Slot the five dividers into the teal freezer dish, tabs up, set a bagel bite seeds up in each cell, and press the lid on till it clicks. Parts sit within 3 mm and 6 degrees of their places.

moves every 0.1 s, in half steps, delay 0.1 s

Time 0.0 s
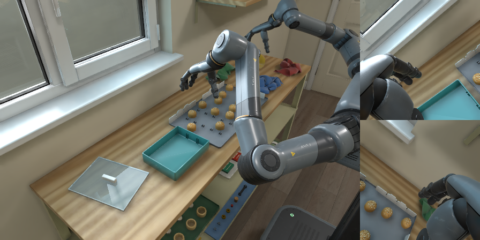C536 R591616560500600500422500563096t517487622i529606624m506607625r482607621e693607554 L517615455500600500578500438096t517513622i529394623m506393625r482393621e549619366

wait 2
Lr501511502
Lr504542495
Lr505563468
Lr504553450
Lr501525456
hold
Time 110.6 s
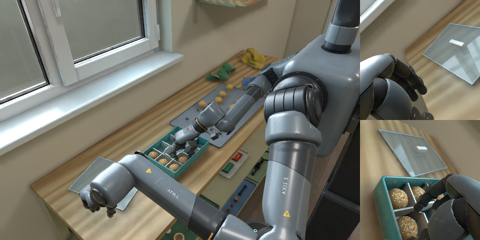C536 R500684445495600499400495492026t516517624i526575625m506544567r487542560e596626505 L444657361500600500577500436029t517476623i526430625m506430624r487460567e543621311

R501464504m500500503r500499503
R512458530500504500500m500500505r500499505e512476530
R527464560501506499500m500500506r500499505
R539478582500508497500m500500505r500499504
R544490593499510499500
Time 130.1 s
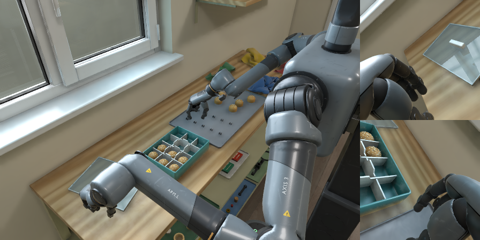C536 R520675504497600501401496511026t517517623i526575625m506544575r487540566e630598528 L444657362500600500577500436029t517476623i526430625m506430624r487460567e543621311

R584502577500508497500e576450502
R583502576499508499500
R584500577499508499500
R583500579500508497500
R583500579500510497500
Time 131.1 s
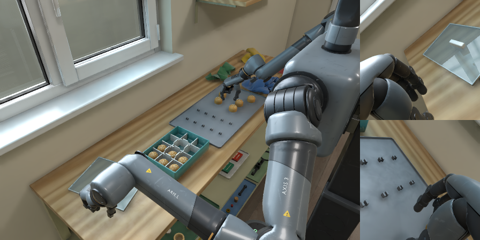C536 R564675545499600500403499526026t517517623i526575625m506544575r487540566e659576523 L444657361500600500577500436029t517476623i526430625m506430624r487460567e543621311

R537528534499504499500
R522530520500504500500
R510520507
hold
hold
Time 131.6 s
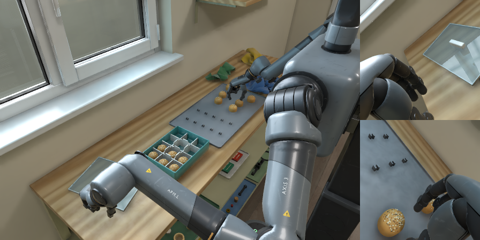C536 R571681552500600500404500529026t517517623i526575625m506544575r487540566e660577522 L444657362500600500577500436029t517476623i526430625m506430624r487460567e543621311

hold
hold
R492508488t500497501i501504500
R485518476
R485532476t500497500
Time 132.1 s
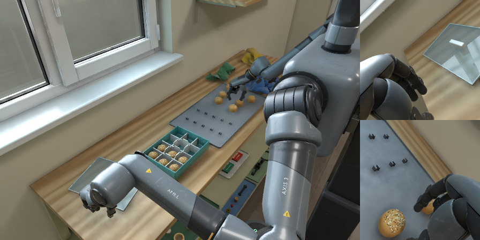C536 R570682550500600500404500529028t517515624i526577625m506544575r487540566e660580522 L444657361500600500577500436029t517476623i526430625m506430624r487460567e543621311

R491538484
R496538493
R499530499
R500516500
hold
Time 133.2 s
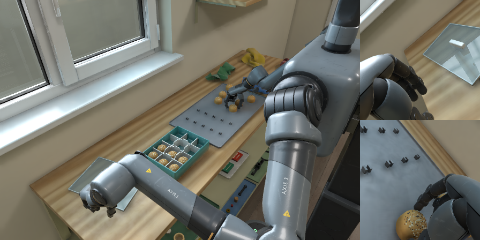C536 R568691547500600500404500529025t517518623i526575625m506544575r487540566e659589522 L444657362500600500577500436029t517476623i526430625m506430624r487460567e543621311

Rt500504500i500494500
Rt500499500i500498500
R500498500t501504500i500496499m500500499r500500499
R500480500t501508499i500492498m500500497r500500497
R499458499t501511499i499491498
R493432493500498500500m500500497r500500497
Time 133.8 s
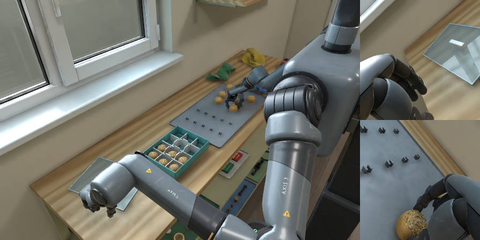C536 R568689547500600500404500529023t517519624i526572625m506544573r487540565e660585522 L444657362500600500577500436029t517476623i526430625m506430624r487460567e543621311

R488418481500496500500t501512498i499490498m500500497r500500497
R470426454500492500500i499489498m500500497e497448500
R452446427500490500500m500500497r500500497e490476504
R440470414500490500500
R437490408499490501500m500500497r500501497
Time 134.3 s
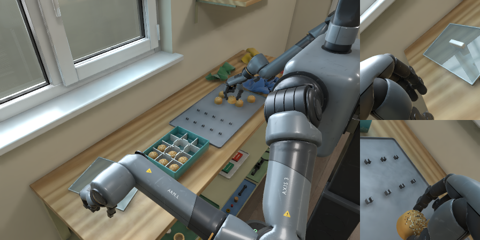C536 R560671535499600501403499523021t516521623i526572625m506544568r487540560e659576523 L444657361500600500577500436029t517476623i526430625m506430624r487460567e543621311

R437498405500488503500
R437500405500488503500
R437500405500490503500m500500497r500501498
R436498404500490503500
R437498405501488501500e435554510
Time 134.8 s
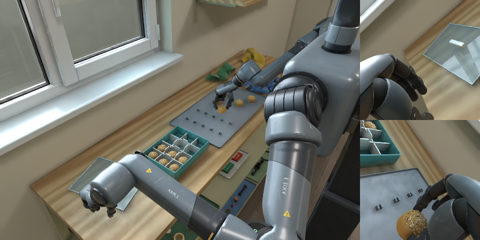C536 R544671510498600500401498514021t516521623i526572625m506544565r487542557e648590527 L444657361500600500577500436029t517476623i526430625m506430624r487460567e543621311

R436498406500488500500e428550508
R437500405499490501500e425552502
R437500405499490501500
R437498405500490503500
R439500406500488503500
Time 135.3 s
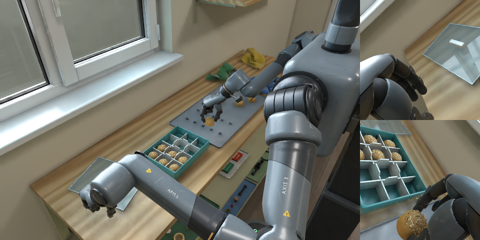C536 R527671484497600500400497503021t516521623i526572625m506544563r487542556e627604526 L444657362500600500577500436029t517476623i526430625m506430624r487460567e543621311

R442502409500488503500e416542478
R444502412500490503500e416532475
R450506424500492503500e426530471
R459514437499492501500
R473522457499494501500
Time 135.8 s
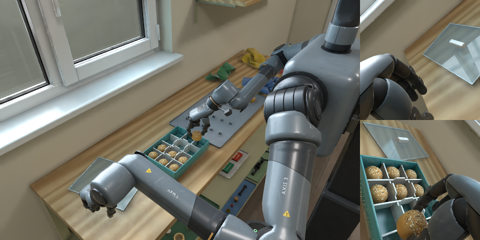C536 R512672461495600500400495494020t516521623i526572625m506544563r487542556e607614519 L444657361500600500577500436029t517476623i526430625m506430624r487460567e543621311

R484526474501496501500
R495518489
hold
R500500500499500501500
hold
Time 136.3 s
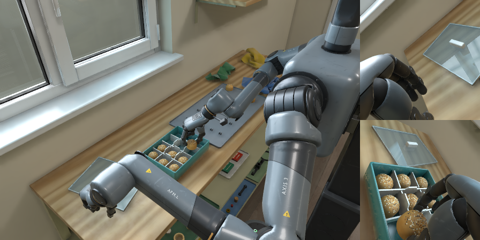C536 R509677456495600500400495492020t516521623i526572625m506544563r487542556e604617517 L444657361500600500577500436029t517476623i526430625m506430624r487460567e543621311

hold
R498514504t503509499i499490498m500501500r500501500
R500528506t503507499i499492498
R500532503t502505499i499493498m500501501
R500530500t501504499i499494499m500500502r500500502
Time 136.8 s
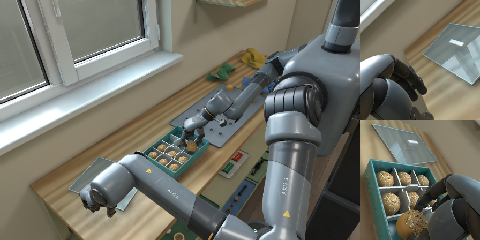C536 R509681457495600500400495492021t517520624i526572625m506545563r486543556e605619515 L444657361500600500577500436029t517476623i526430625m506430624r487460567e543621311

R500524500i500496499m500500503r500499502
R501518501t501504500r500499503
R500508500i500497500m500499503r500499503
hold
Rm500499502r500499502
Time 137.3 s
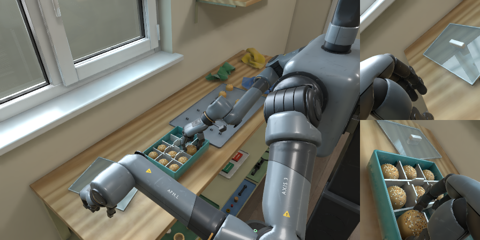C536 R508685457495600500400495492023t517519624i526572625m506544567r487542559e606621514 L444657361500600500577500436029t517476623i526430625m506430624r487460567e543621311

Rt500503499m500500502
Ri499497499m500500501r500500501
Rt500501500i500499500r500501500
R500498500t500500501i500501500m500500499r500501499
R500496500t500499500i500502500r500500499
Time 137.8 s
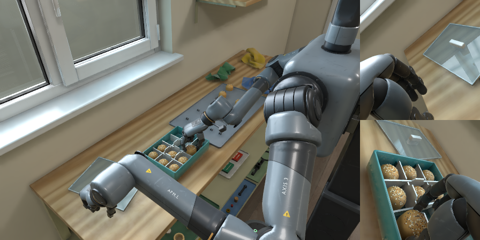C536 R508685457495600500400495492023t517518624i526573625m506544569r487541561e605621514 L444657361500600500577500436029t517476623i526430625m506430624r487460567e543621311

Rt500498500i500502500
Ri500502500
R501494501i500502500m500500501r500500502
R501478501t500500499i500501500m500500504r500499504
R503462506t500501500m500500505r500499504
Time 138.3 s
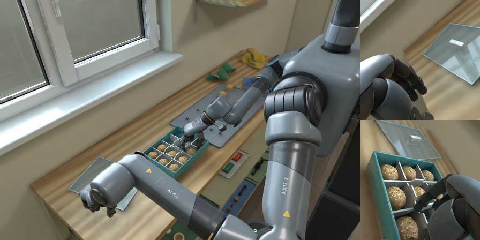C536 R508684457495600500400495492027t517517624i526576625m506544569r487541562e606620515 L444657361500600500577500436029t517476623i526430625m506430624r487460567e543621311

R512458530500504500500m500500504r500499504e515466527
R525462561500508497500m500500503
R535476586500510497500i500499500
R540490597499512499500
R541498602499512499500
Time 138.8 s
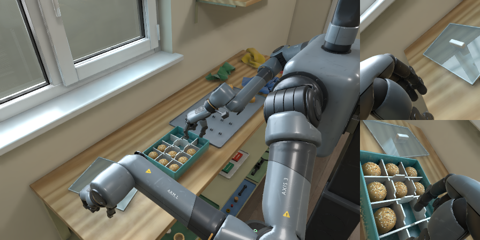C536 R513675469495600500400495496026t517518624i526576625m506543574r487540566e612612522 L444657361500600500577500436029t517476623i526430625m506430624r487460567e543621311

R541500602501512499500
R541500602501514499500e562456519
R543500600500514497500
R541500602500512497500
R543502603500512497500
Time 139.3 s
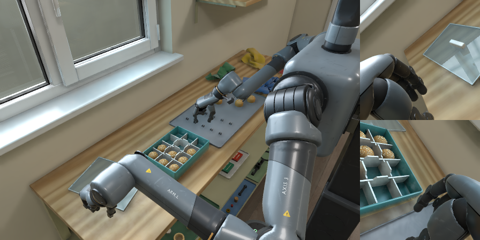C536 R524675496496600500400496509025t517518624i526575625m506543575r487540566e630602527 L444657361500600500577500436029t517476623i526430625m506430624r487460567e543621311

R543500603500514500500
R541500602500514500500
R541500602500512497500
R541500602500512497500e524458502
R541500602500514497500
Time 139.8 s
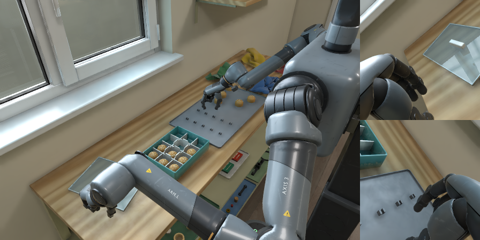C536 R536675526498600500402498521025t517518624i526575625m506543575r487540566e644589528 L444657361500600500577500436029t517476623i526430625m506430624r487460567e543621311

R541500602501514499500
R541500602500514500500
R541500602499512499500
R538502599500512497500
R537504594501512499500
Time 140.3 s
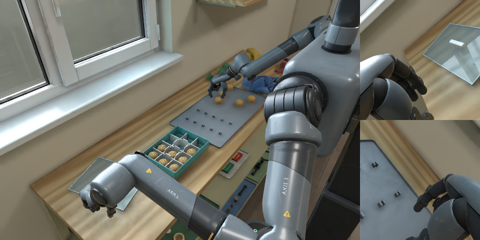C536 R547675553499600500406499533025t517518624i526575625m506543575r487540566e646583528 L444657361500600500577500436029t517476623i526430625m506430624r487460567e543621311

R533510579501510499500
R527516563500510500500
R519526543500508500500
R511528526
R505518511501502499500
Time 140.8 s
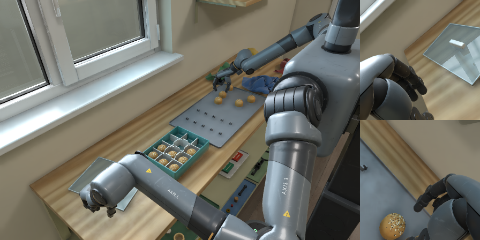C536 R554680571500600500409500541025t517518624i526575625m506543575r487540566e644584529 L444657361500600500577500436029t517476623i526430625m506430624r487460567e543621311

hold
R500500500
hold
R499502499t500498500i500502500
R489508488t500496500i501504500
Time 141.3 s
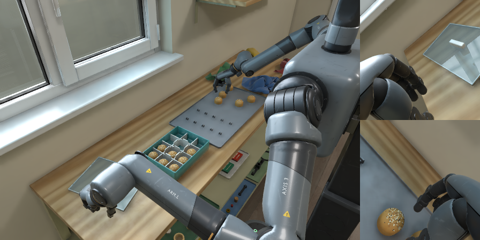C536 R554681571500600500409500541025t517518624i526575625m506543575r487540566e644584529 L444657361500600500577500436029t517476623i526430625m506430624r487460567e543621311

R481518477
R481530477
R486538483
R495538491e486524500
R499532499e490518498
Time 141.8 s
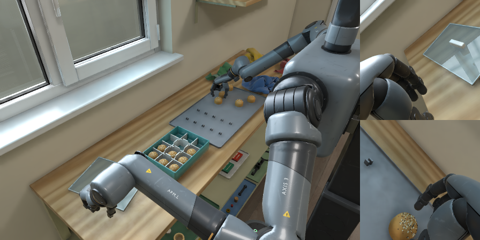C536 R550688567500600500409500541031t517514624i526579625m506543575r487540566e641591528 L444657361500600500577500436029t517476623i526430625m506430624r487460567e543621311

R499518499
hold
hold
R500498500
Rt500504500i500497500
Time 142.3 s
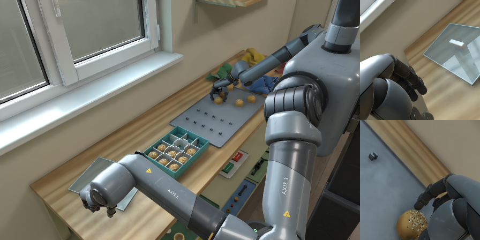C536 R550691567500600500409500541031t517514624i526579625m506543575r487540566e641593528 L444657361500600500577500436029t517476623i526430625m506430624r487460567e543621311

Rt500506500i500495500
R499502501i500494500
Rt500505500i500494500
Rt500499500i500498500
Rt500504499i499495499
R501498501t500508499i499492498m500500497r500500498
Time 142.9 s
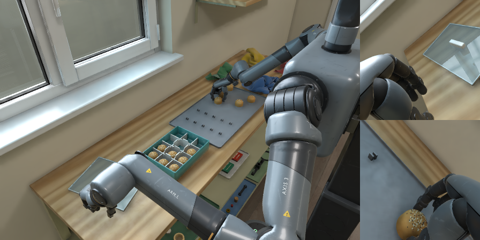C536 R550691567500600500409500541024t517518624i526573625m506543575r487540566e641593528 L444657361500600500577500436029t517476623i526430625m506430624r487460567e543621311

R501482501t501512498i499490497r500500497
R500460500m500500497
R496434493500498500500t502512498i499490498m500500497r500500497
R491420481500496500500m500500497r500500497
R478426457500494500500m500500497
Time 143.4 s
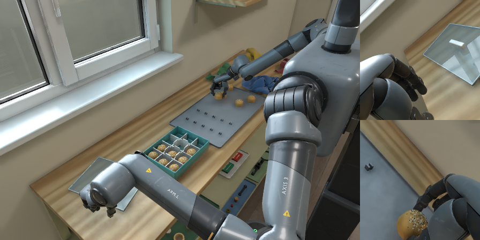C536 R550681566500600501409500541021t516520623i526572625m506544570r487540563e643588528 L444657362500600500577500436029t517476623i526430625m506430624r487460567e543621311

R464444430499492501500t502510498m500500497r500500497
R453468412499490501500
R450488407500490500500t502510498i499490498m500500497r500501497
R447498404500490500500e479522504
R447500404499490501500e476524504
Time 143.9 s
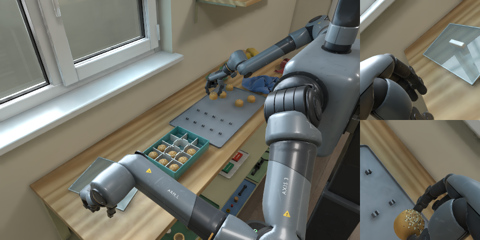C536 R539671546499600501406499533019t516522623i526571625m506544566r487541558e644584528 L444657361500600500577500436029t517476623i526430625m506430624r487460567e543621311

R447498404500490503500m500501498r500501499e467530503
R449500402500490503500e466534502
R450500404500490503500e459536500
R449500405499490501500e455536499
R447498404499490501500e448536497
